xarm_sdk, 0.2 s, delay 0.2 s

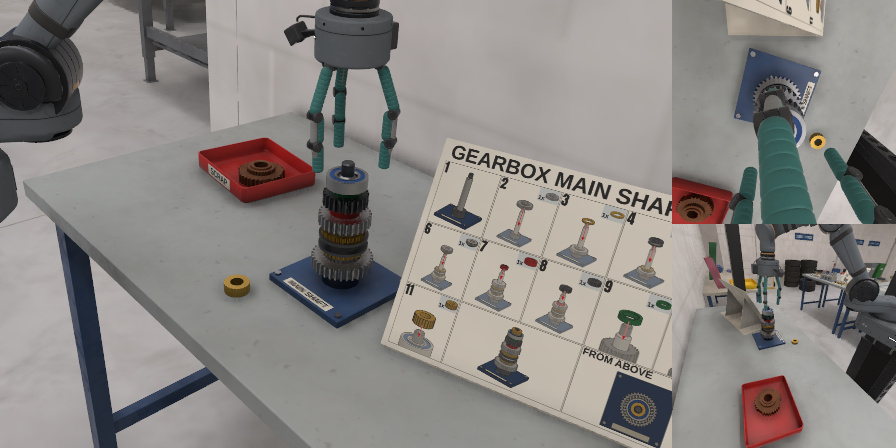R 525 -323 225, 1 -1 -100, -51 -86 1, 93. Camera -102 -951 614, 61 62 -49, 73 -68 5
arm.set_servo_cartesian([525.4, -323.3, 224.8, 179.7, -0.8, -30.5])
arm.set_gripper_position(618)

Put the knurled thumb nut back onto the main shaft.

arm.set_servo_cartesian([470.4, -286.4, 233.6, 180.0, -0.3, -15.4])
arm.set_gripper_position(387)
